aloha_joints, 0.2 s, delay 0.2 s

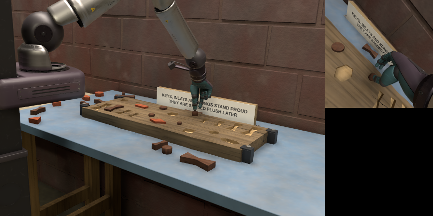R joints 24 60 13 81 48 19 -89, 661 -82 78, -1 0 -100, 91 42 -1, 28, tips 15 25 124, 24 68 125, 6 68 125, -10 40 61, -21 39 56. Torso joints 811. Base. Camera -400 -976 444, 67 69 -27, 72 -69 3
[0.424, 1.046, 0.222, 1.414, 0.846, 0.336, -1.546, 0.29, 0.015, 0.025, 0.124, 0.024, 0.068, 0.125, 0.006, 0.068, 0.125, -0.010, 0.040, 0.061, -0.021, 0.039, 0.056, 0.811, 0.000, 0.000, 0.000]

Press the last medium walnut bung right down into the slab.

[0.425, 1.099, 0.237, 1.387, 0.894, 0.306, -1.614, 0.28, 0.015, 0.025, 0.125, 0.023, 0.068, 0.126, 0.006, 0.068, 0.126, -0.010, 0.040, 0.065, -0.021, 0.039, 0.058, 0.810, 0.000, 0.000, 0.000]
